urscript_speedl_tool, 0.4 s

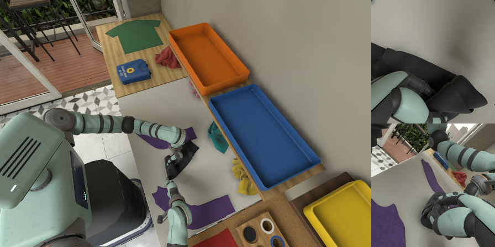R -55 861 145, -4 98 17, -22 -17 96, 0, tips 28 65 79, 24 93 102, 5 34 54. L -69 880 272, -59 66 -47, -64 -73 -23, 14, tips 13 -25 105, 18 -52 105, 3 -53 105. Base. Camera 1696, 1 86 51, 100 -1 0

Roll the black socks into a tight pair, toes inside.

speedl(in_tool([0.000, 0.000, 0.000, 0.00, 0.00, 0.00]), a=5) # right
rq_move(255) # right
set_thumb([0.000, 0.000, 0.000]) # right
set_index([0.000, 0.000, 0.000]) # right
set_middle([0.000, 0.000, 0.000]) # right
speedl(in_tool([0.001, -0.005, -0.002, -0.17, 0.04, -0.03]), a=5) # left
rq_move(220) # left
set_thumb([0.000, 0.000, 0.000]) # left
set_index([0.000, 0.000, 0.000]) # left
set_middle([0.000, 0.000, 0.000]) # left
set_base([0.000, 0.000, 0.000])
